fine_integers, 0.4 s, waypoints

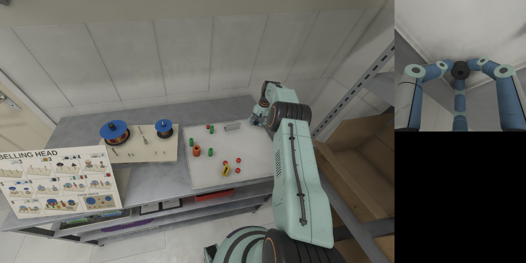R 623 -310 861, 0 0 -100, 89 45 0, 25, tips 0 -20 146, 18 11 146, -17 9 146. Base. Head -12 50. Camera 44 194 1564, 63 -14 -76, -21 -98 0
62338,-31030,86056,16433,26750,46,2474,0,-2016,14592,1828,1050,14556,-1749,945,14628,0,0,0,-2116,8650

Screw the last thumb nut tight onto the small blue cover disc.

62469,-29251,89633,15257,27444,50,974,0,-1301,14282,933,537,14155,-687,425,14111,1,11,0,-2116,8650
